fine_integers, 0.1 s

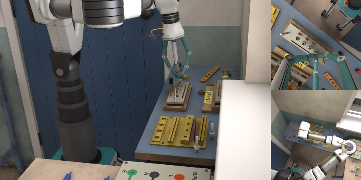R 489 -78 77, 12 3 -99, -14 99 2, 3, tips 0 -7 200, 7 4 200, -7 5 200. Base. Camera 668 -1287 569, -25 88 -41, 97 25 -7
48946,-7789,7665,-2046,30164,411,261,0,-656,19965,664,436,19995,-725,465,20005,0,0,0

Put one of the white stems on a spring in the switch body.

49022,-7788,7356,-2046,30165,412,0,0,317,19598,-364,-193,19576,318,-331,19555,4,3,0
